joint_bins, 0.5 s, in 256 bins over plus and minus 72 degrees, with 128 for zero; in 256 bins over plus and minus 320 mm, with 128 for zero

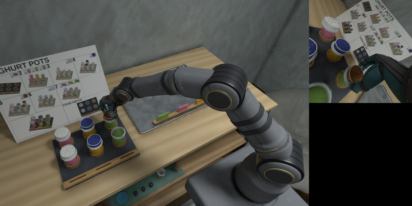R joints -37 42 -5 82 -8 20 16, 546 317 98, -1 -2 -100, 90 43 -1, 49, tips 12 7 105, 18 69 105, 4 69 106. Torso joints 540. Base. Camera 6 435 738, 58 -36 -73, -48 -88 5

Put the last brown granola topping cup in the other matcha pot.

136 121 115 139 130 126 138 218 128 125 128 128 132 128 128 132 128 128 128 128 128
